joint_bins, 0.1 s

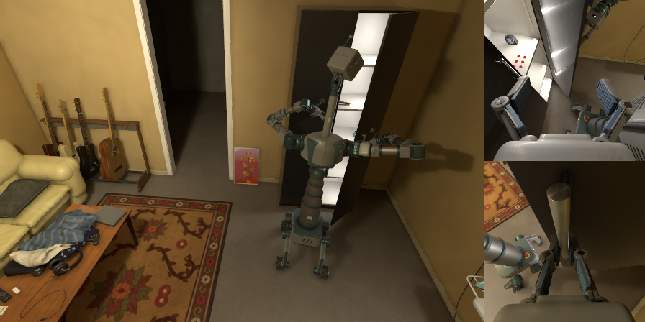R joints 57 120 -63 135 -29 40 -71, 320 -330 587, 43 69 -59, 85 -53 0, 11. L joints 91 32 -37 136 -85 77 31, 303 -18 795, 24 -82 -52, -97 -25 -4, 96. Torso joints 324. Base. Camera -1646 201 1660, 80 19 -57, 23 -97 0

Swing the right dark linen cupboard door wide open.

134 135 119 119 133 142 115 0 128 128 128 128 128 128 128 255 128 128 128 128
